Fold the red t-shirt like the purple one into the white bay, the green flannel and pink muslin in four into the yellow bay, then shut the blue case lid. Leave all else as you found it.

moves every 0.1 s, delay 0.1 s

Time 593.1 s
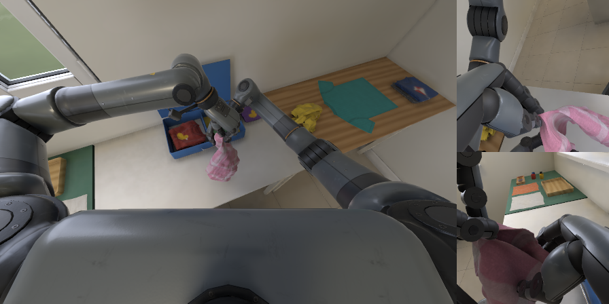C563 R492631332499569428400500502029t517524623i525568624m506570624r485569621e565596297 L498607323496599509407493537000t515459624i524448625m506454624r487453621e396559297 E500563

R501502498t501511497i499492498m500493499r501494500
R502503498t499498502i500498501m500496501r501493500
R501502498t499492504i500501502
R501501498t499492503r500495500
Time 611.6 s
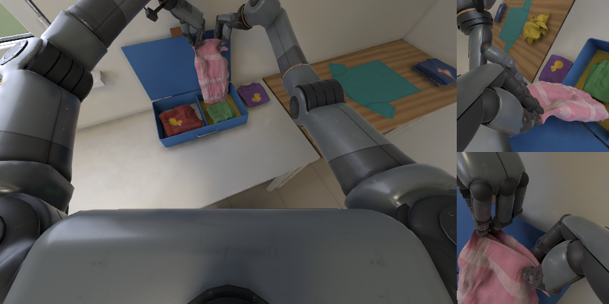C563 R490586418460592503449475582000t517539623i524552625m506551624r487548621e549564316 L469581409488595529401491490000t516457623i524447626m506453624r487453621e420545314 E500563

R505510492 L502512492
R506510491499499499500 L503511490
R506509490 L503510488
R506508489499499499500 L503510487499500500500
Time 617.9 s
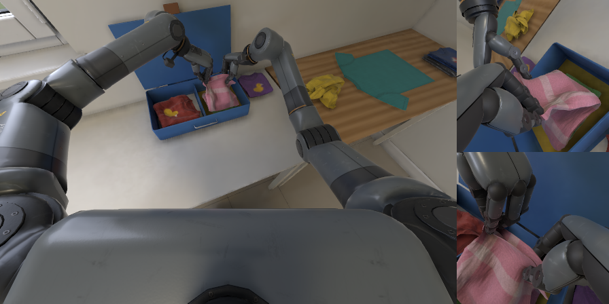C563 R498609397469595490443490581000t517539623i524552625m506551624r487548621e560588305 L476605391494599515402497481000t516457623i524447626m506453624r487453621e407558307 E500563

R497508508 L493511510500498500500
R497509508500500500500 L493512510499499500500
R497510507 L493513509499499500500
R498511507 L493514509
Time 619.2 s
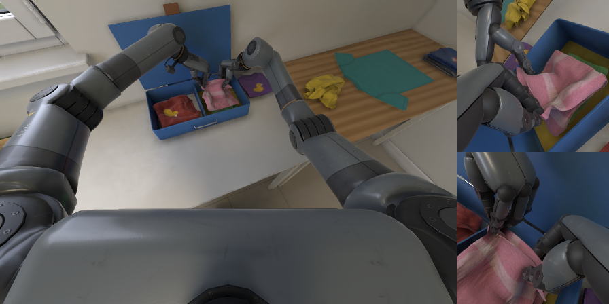C563 R494619403470595489443491582000t517539623i524552625m506551624r487548621e554583308 L471616399496599513403499478000t515457623i524447626m506453624r487453621e414562309 E500563

R502502503 L497505502
R502504503 L496506502499499500500
R502506503 L496508503
R501506503 L496509503499498500500
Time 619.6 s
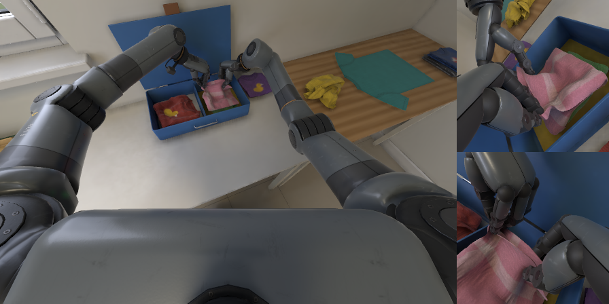C563 R494621403470595489443491582000t517539623i524552625m506551624r487548621e554582308 L471618400496599512403499477000t515457623i524447626m506453624r487453621e415563310 E500563

R501506504 L495509504
R501506504 L495508504
R502506503 L495508504499499500500
R502506503 L495509503
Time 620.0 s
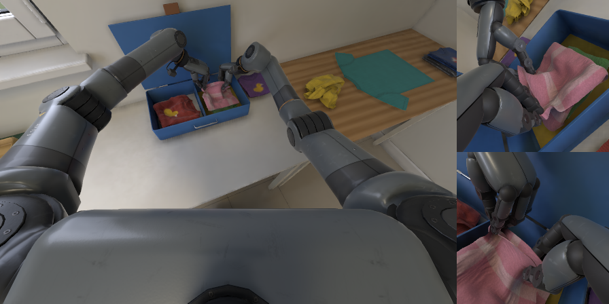C563 R493624405470595489443491582000t517539623i524552625m506551624r487548621e552581309 L471621402497599511403499476000t515457623i524447626m506453624r487453621e418564310 E500563

R502506504 L496509503499499501500
R502504503 L495507503
R502502503 L496505502500499501500
L496503501500499500500
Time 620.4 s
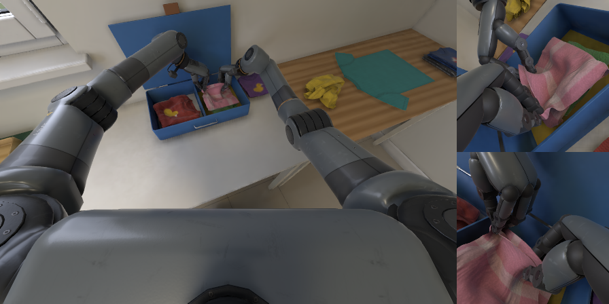C563 R493627405470595489443491582000t517539623i524552625m506551624r487548621e551580310 L470624403497599509403499475000t515457623i524447626m506453624r487453621e421565311 E500563

hold
hold
hold
R503499502t503524489i499483492m500492496r500502500 L497501501t505475487i498520491m500507496r500498500
R503499503501500501500t502509496i500497497m500503499r499507500 Lt503490495i500505498m500496500r499493500
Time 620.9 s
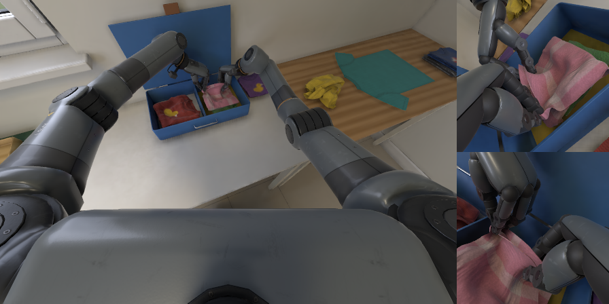C563 R493627406470595489443491582000t517539623i524552625m506551624r487548621e551579310 L470625403497600509403500475000t515457623i524447626m506453624r487453621e421565311 E500563

R502498503t500490501i501512500m500514501r499517500 Lt502508500i501494499m500488500r499487500
R502498503502500501500t500483501i502517500m500519501r498518500 Lt501514501i501490499m500487501
R501498503502501501500t500479502i502517499m500517500r499512500 Lt501517501i501489498m500488500r499493499
R500499503501501501500t500488501i501510500m500509500r499509500 L500500500t500511501i501491499m500491500r499494500
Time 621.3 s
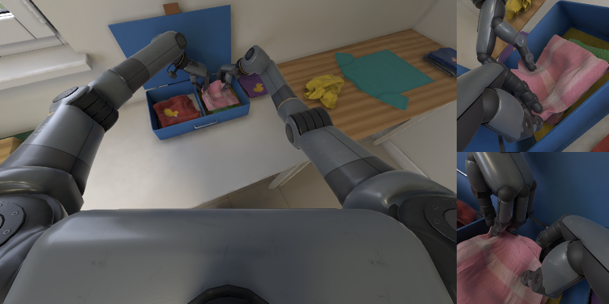C563 R493627407469595491443489581020t517529623i525565625m506566625r486564621e551579310 L469625403497600509403499474007t517465623i525440625m506442625r486441621e421565311 E500563

R499499502501500501500t500496500r499506500 L501499501t500504500i500497500m500495500
R499499502501500501500 Lt500499500m500498500
R499500502501501501500i500499500 Li500502500
R499499502 Lr500499500
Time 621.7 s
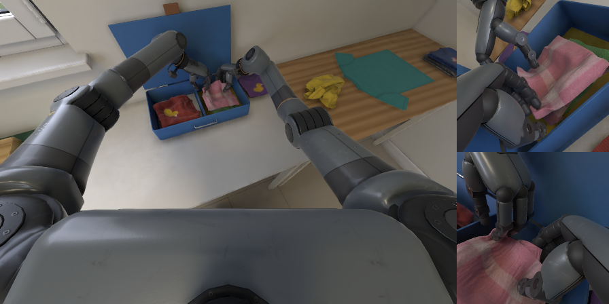C563 R493626408467594493444487582033t517522623i526572625m506572625r485571621e551578310 L469625404497599509403499474019t517471623i525435625m506436624r486436621e422565312 E500563

R499499502501500501500 Li500501500
R499499502502500501500
L501500501
hold
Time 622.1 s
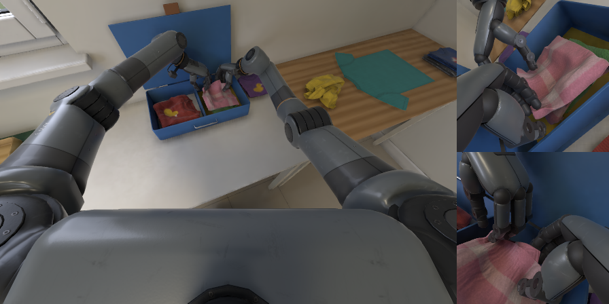C563 R492626409466594495445485582033t517522623i526571625m506572625r485572621e550578310 L469625404497599509403499474018t517470623i525436624m506436624r486436621e422565312 E500563

L500499500
hold
hold
R499497502 L500497500
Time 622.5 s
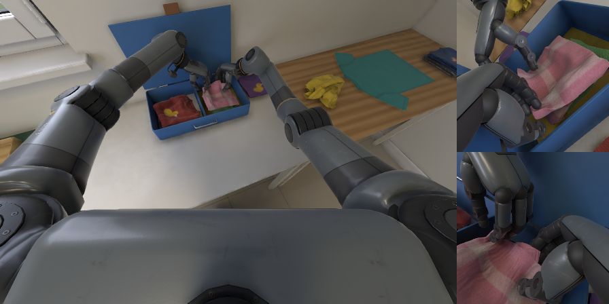C563 R492626409466594495445485582033t517522623i526571625m506572625r485572621e550579310 L470625404497599509403499474018t517470623i525436625m506436624r486436621e422565312 E500563

R498493505501501501500 L500494501501500501500
R497490508503501502500 L499489502
R497488508504501502500 L499486501502500501500
R498486506503502502500 L500485501
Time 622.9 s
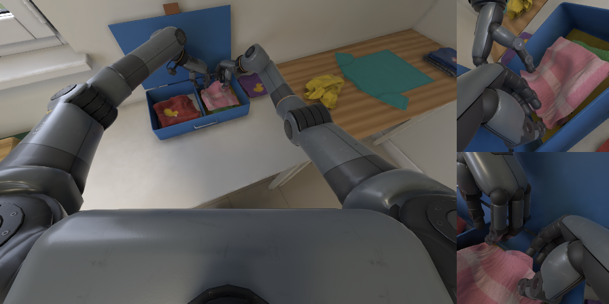C563 R491623412464593498446481582033t517522623i526571625m506572625r485572621e549577311 L469621404496599511403498474018t517470623i525436625m506436624r486436621e421564312 E500563

R499486504503502502500 L500487500502500500500
R500486503502501502500 L500486500
R501487501 L500486498501499500500e490492498
R502486500 L499486498
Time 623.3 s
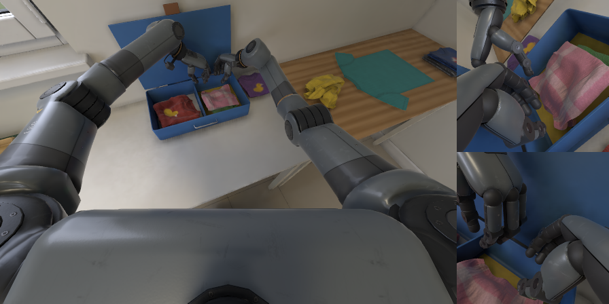C563 R491617413461592502448477582033t517522623i526571625m506572625r485572621e550577311 L469615405495599513403499474018t517470623i525436625m506436624r486436621e419562311 E500563

R503486500 L498486497500498500500
R504485500 L499486496501498500500
R505485498 L499487495
R505484497 L499487493501499500500
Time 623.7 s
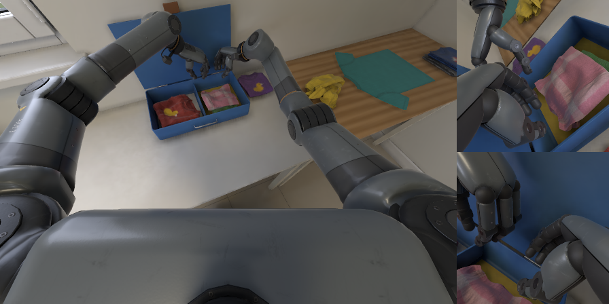C563 R492610413462592502448477582033t517522623i526571625m506572625r485572621e552577311 L469609403495599515404499472018t517470623i525436625m506436624r486436621e414558310 E500563

R506485496 L499487492
R507484496e504505497 L498487492501499500500
R507485494 L499487492
R506488494 L499489493500499500500
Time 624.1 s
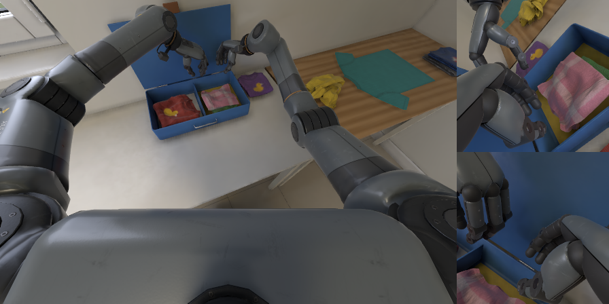C563 R495603412461592502448477582033t517522623i526571625m506572625r485572621e554578311 L468603400494599516405499470018t517470623i525436625m506436624r486436621e409557308 E500563

R506491495 L499493495
L500497497
hold
R500500500
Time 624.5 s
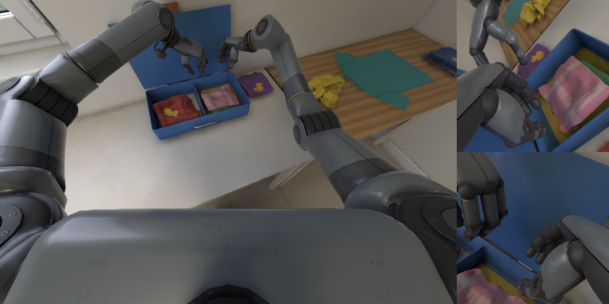C563 R497600410462592502448477582033t517522623i526571625m506572625r485572621e556580310 L468600398494599516405499469018t517470623i525436625m506436624r486436621e406556307 E500563

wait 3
R501500500
hold
L501499500
hold
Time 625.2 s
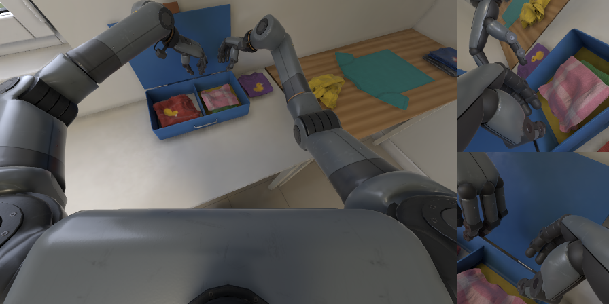C563 R497600410462592502448477582033t517522623i526571625m506572625r485572621e557580310 L468600398494599516405499469018t517470623i525436625m506436624r486436621e407556306 E500563

hold
R500499500
R500498500 L500498500
R500493500e500493500 L500494500e499492500
R500487500e500486500 L500487500e499485500
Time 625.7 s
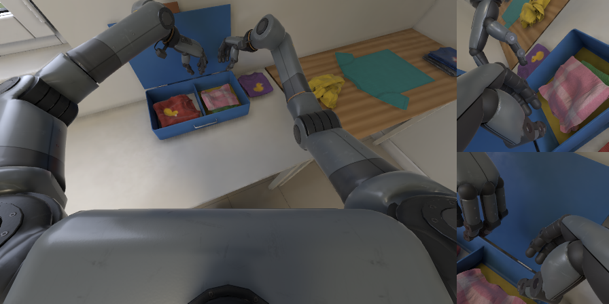C563 R497600410462592501448477582033t517522623i526571625m506572625r485572621e557580310 L468600398494599516405499469018t517470623i525436625m506436624r486436621e407555307 E500563

R500480500e500481500 L500480500e499480500
R501476499e501479501 L500475499e499479500
R501474499e501478501 L500474500e499479500
R500477500e500479500 L500478500e500479500
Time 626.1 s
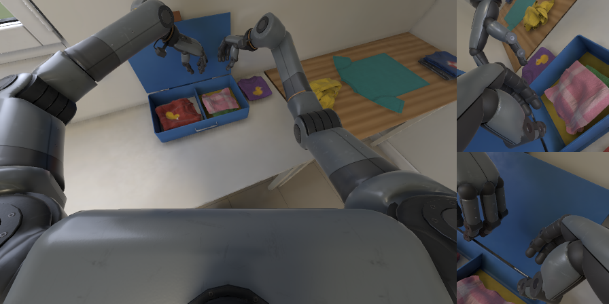C563 R497599410462592501448477582033t517522623i526571625m506572625r485572621e557580310 L468599398494599516405499469018t517470623i525436625m506436624r486436621e407555307 E500563

R499480500e499480500 L500481500e500480500
R499481500e500480500 L500481500e499480499
R500480500e500480500 L500480500e499481500
R501480500e500481500 L500480499e500481500
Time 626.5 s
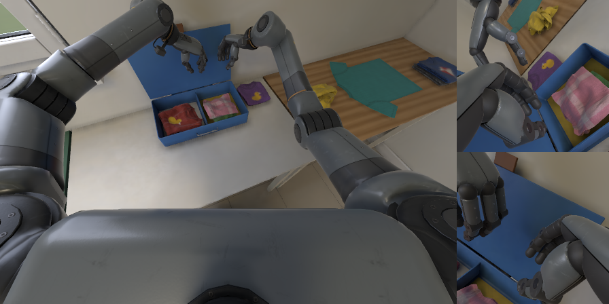C563 R497598410462592501448477582033t517522623i526571625m506572625r485572621e557579310 L468598398494599516405499469018t517470623i525436625m506436624r486436621e407554307 E500563

R500481499e500481500 L500481499e500481500
R500481500e500480500 L500481500e500480500
R500481500e500480500 L500481500e500480500
R500480500e500480500 L500480500e500480500
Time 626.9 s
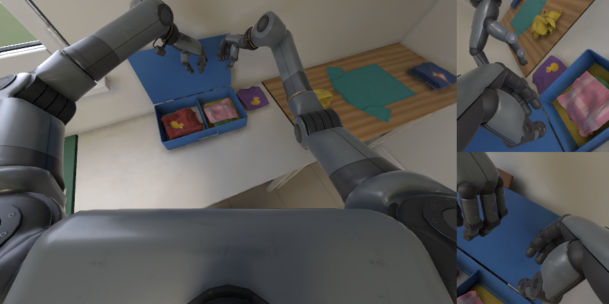C563 R497598410462592501448477582033t517522623i526571625m506572625r485572621e557579310 L468598398494599516405499469018t517470623i525436625m506436624r486436621e406554307 E500563

R500482499e500481500 L500481500e500481500
R500485500e499482499 L500485500e500483500
R500492500e499488499 L500492500e500489499
L500498500
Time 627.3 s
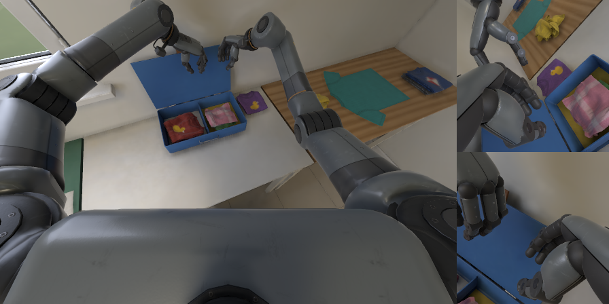C563 R497599410462592502448477582033t517522623i526571625m506572625r485572621e557580310 L468599398494599516405499469018t517470623i525436625m506436624r486436621e407555307 E500563

hold
hold
hold
hold
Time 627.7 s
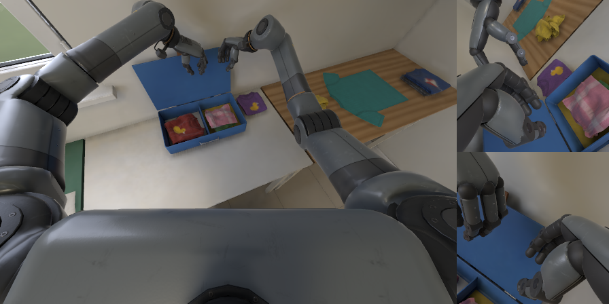C563 R497600410462592501448477582033t517522623i526571625m506572625r485572621e557580310 L468600398494599516405499469018t517470623i525436625m506436624r486436621e407555306 E500563

R505499500500499500500 L499497499501497499500t500503500i500497500m500497500r500497500
R510500501500498500500 L498495499502493497500
R515502501500498500500 L497492499503490494500
R518502501499497499500 L496491498503488493500
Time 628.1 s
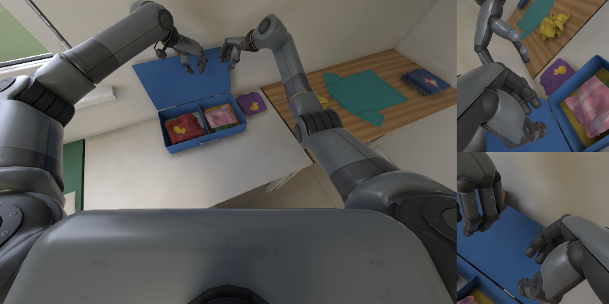C563 R499600410462592501447477582033t517522623i526571625m506572625r485572621e557580310 L467599398495598517406502465022t517472623i525434625m506434624r486434621e405555305 E500563

R520503501499497499500 L496490498504487492500
R520503500499497500500 L496490499504487492500
R520504499499497499500 L496490500504487492500
R520504499500497499500 L496491500504487492500
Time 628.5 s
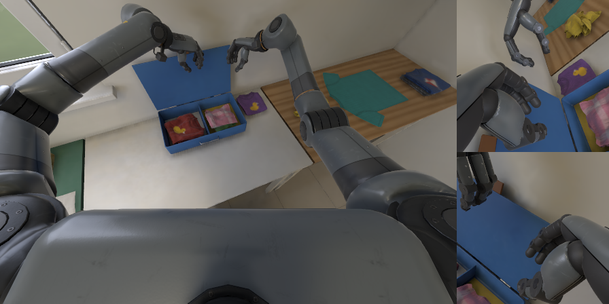C563 R508602411462593498443478579033t517522623i526571625m506572625r485572621e561578311 L466595398503597522416514448024t517473623i525433625m506433624r486433621e398556300 E500563

R520505498500497500500 L496492500503487492500
R519506497499496500500 L497492500504487492500
R519506497499497499500 L497492500504487492500
R518505496499497499500 L497493500503487492500
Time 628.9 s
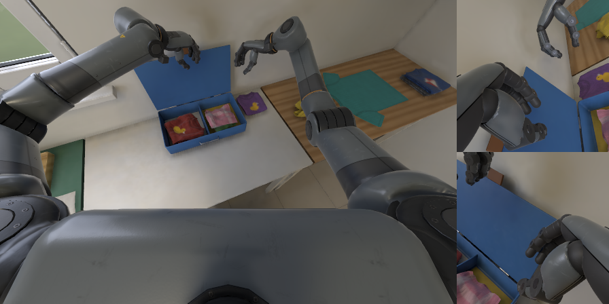C563 R516604410463593495439479576033t517522623i526571625m506572625r485572621e564578311 L464591398510595529431527433024t517473623i525433625m506433624r486433621e393558294 E500563

R517506495499497499500 L497493500504487492500
R517506495500497499500 L497494500505486493500
R517507494500496499500 L498494500505486496500
R516507493500496499500 L499495501506486498500
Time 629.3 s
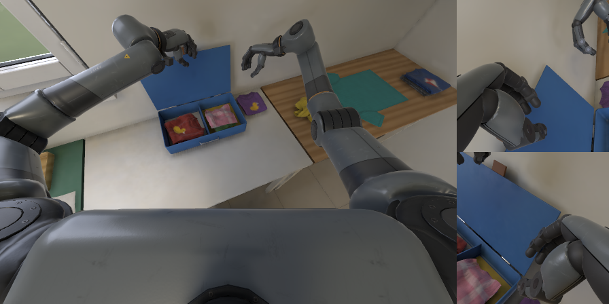C563 R524607408465593493435481574033t517522623i526571625m506572625r485572621e568578310 L463588399514592537449539423024t517473623i525433625m506433624r486433621e391564290 E500563

R517508492500496499500 L499495502506486498500e506519497
R517508491500496499500 L498495502506485498500e508518499
R516509490499495498500 L498495502507485498500
R516509490500495498500 L498495503507486499500
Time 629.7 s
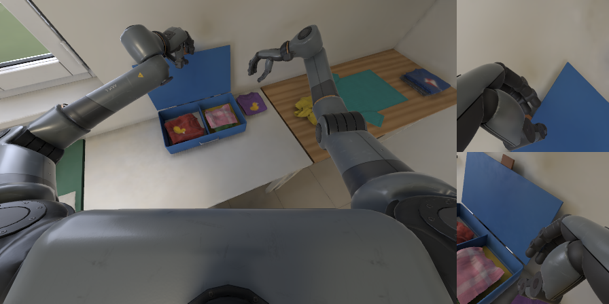C563 R532610404467594491430482569033t517522623i526571625m506572625r485572621e571580308 L462585400508588547469547418024t517473623i525433625m506433624r486433621e393572289 E500563

R516510489500496499500 L498495503506486499500
R516511488500496499500 L498495503506485498500
R517511487500496498500 L498496504507485498500
R516512487500496498500 L499496505507485499500
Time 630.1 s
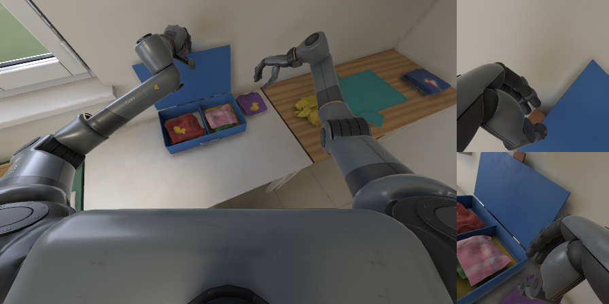C563 R539615399470595489425483564033t517522623i526571625m506572625r485572621e575582306 L461583401499583556489556418024t517473623i525433625m506433624r486433621e399580289 E500563

R515512486499496499500e505509492 L499497504506486499500
R515512485499496499500 L498497505506486498500
R515513484500496499500 L498497505506485498500e517505509
R515513484500496499500 L499497505506486499500
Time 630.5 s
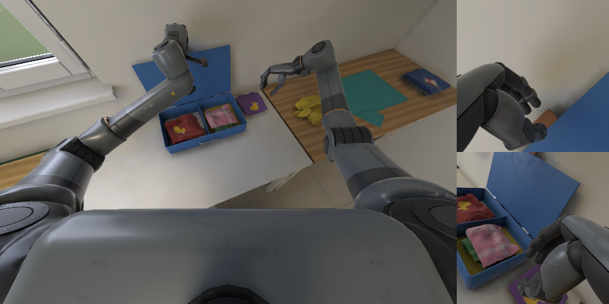C563 R546620393472595487421486560033t517522623i526571625m506572625r485572621e578586302 L460581404488577563508564423024t517473623i525433625m506433624r486433621e407586292 E500563

R512511487500496499500 L499498504505489499500
R508507491500497499500 L499499503503492499500
R504504495 L499499502502495500500
hold
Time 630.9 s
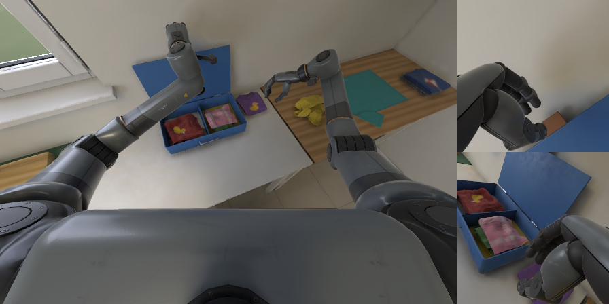C563 R551625388475596486418486556033t517522623i526571625m506572625r485572621e581589298 L459580406478573565523569431024t517473623i525433625m506433624r486433621e413587295 E500563

hold
hold
L499500504t500502500i500498500m500498500r500498500
L498500508
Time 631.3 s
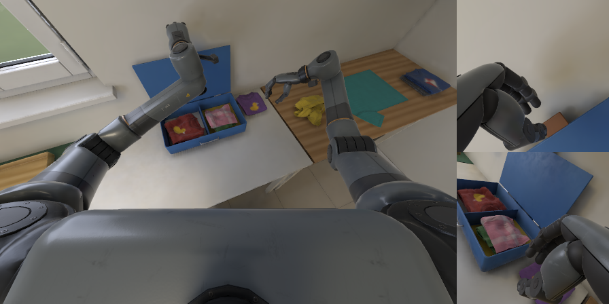C563 R552626387475596486418487555033t517522623i526571625m506572625r485572621e581589298 L459580406477572565523569432024t517473623i525433625m506433624r486433621e414587296 E500563

L498501511501499500500
L498502514
L498502514501499500500
L497503512501499500500
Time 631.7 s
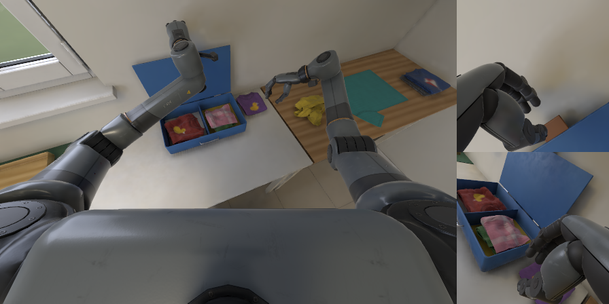C563 R552626387475596486418487556033t517522623i526571625m506572625r485572621e581589298 L458581411476572566524570433027t517475623i526431625m506431624r485431621e416586298 E500563

L497507510
L498509509
L498509507
L499508505
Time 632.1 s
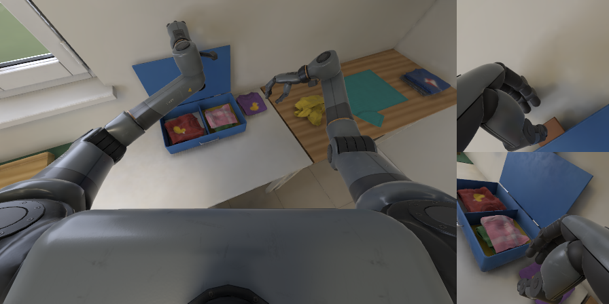C563 R552625387475596486418487556033t517522623i526571625m506572625r485572621e581589298 L457583416475571566525570433027t517475623i526431625m506431624r485431621e418586299 E500563

L499505502
hold
hold
hold
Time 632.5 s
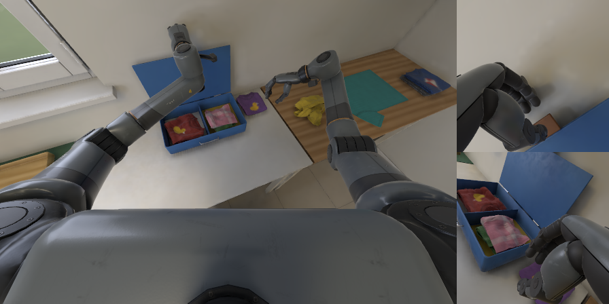C563 R552625387475596486418487556033t517522623i526571625m506572625r485572621e581589298 L456586417475571566525570434027t517475623i526431625m506431624r485431621e418586299 E500563

L500501500
L500503500
L500506500
L500507500
L500508500
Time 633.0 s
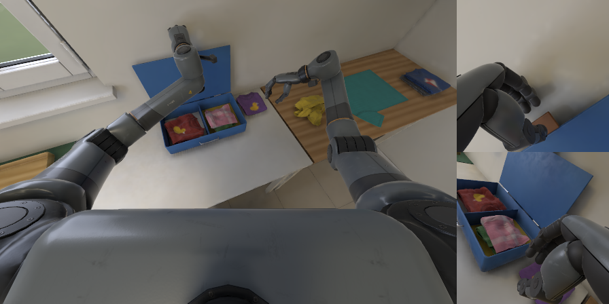C563 R552626387475596486418487556033t517522623i526571625m506572625r485572621e581589298 L456587417475571566525570433027t517475623i526431625m506431624r485431621e418587299 E500563

L500508501
L499508501e499500500
L499507500e498499500
L499506500
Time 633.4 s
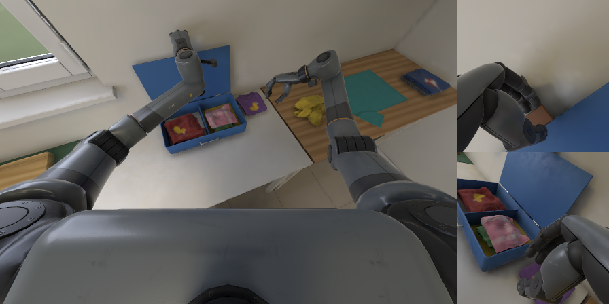C563 R552625387475596486418487556033t517522623i526571625m506572625r485572621e581589298 L456590417475571566525571434027t517475623i526431625m506431624r485431621e418587298 E500563

L499506500
L499506501
Li500502500m500502500
Li500503500
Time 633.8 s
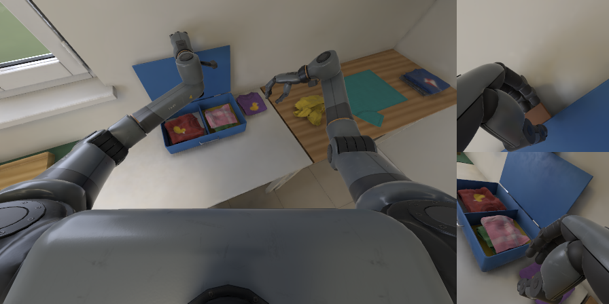C563 R552625387475596486418487555033t517522623i526571625m506572625r485572621e581589298 L456591418475570567525571434029t517475623i526429625m506429624r485431621e418587299 E500563

Lm500503500
Lt500498500i500502500m500501500r500503500
Lt500496500i500501500m500501500r500505500
Lm500499500r500505500
Lt500496500m500500499r500500499
Lt500497500m500501500r500500499
Lt500497500m500500501
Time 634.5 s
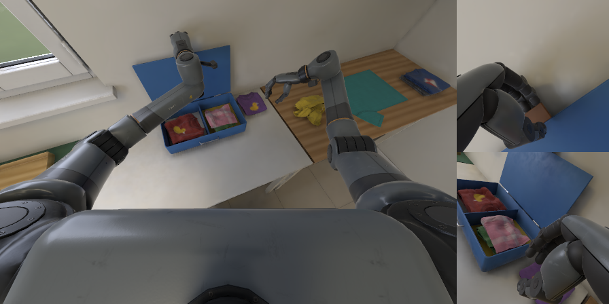C563 R552625387475596486418487555033t517522623i526571625m506572625r485572621e581589298 L456591418475570567524571434025t517470623i526429625m506429624r485432621e418587299 E500563

Lt500497500m500499500
Lt500497500r500500501
Lr500500501
Lt500497500r500501500
Lr500501499
Lt500497500
hold
Lt500497500
Lr500500501
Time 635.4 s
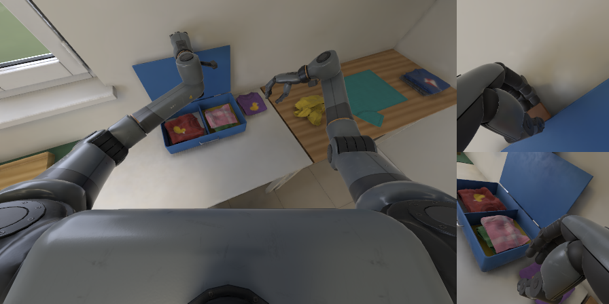C563 R552625387475596486418487555033t517522623i526571625m506572625r485572621e581589298 L456591418475570567524571434019t517463623i526428625m506427624r485431621e418587299 E500563

Lt500497500r500500501
Lt500497500r500501500
Lr500500499
Lt500497500
Lt499500500m500499500r500501500
Lt500498499i500505499m500501500r500501500
Lt500497498i499506499
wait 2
R499500500
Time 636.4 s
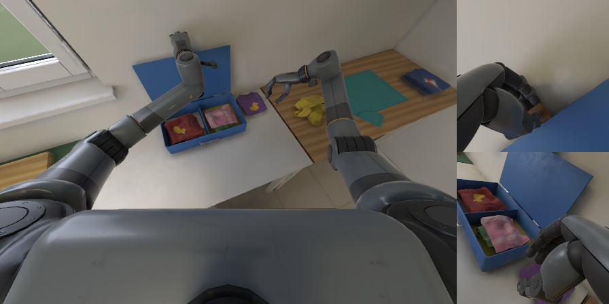C563 R552625387475596486418487555033t517522623i526571625m506572625r485572621e581589298 L456591418475570567525571434012t517456622i526428625m506427624r485431621e418587299 E500563

hold
hold
hold
hold
hold
hold
hold
hold
hold
hold
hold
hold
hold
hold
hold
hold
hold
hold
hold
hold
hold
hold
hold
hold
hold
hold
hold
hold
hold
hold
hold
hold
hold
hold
L499504501
hold
hold
hold
hold
L499505501
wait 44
L500504500
L500504498
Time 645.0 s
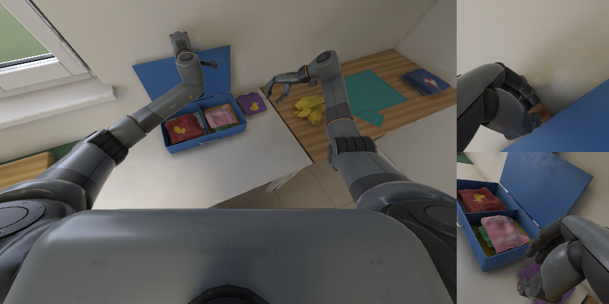C563 R551625387475596486418487555033t517522623i526571625m506572625r485572621e581590298 L456591418475570567525571434011t517456621i526429625m506428624r485431621e418587299 E500563

L501504497
L501504496
L502504495
L502504494
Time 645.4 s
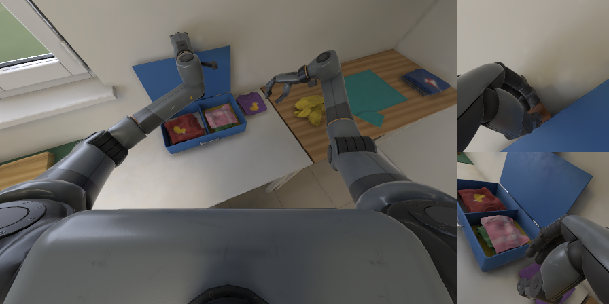C563 R551625387475596486418487555033t517522623i526571625m506572625r485572621e581590298 L457591416476570567525571434011t517456621i526429625m506428624r485431621e418588298 E500563

L501504495
L501504495
L501504496
L501504497
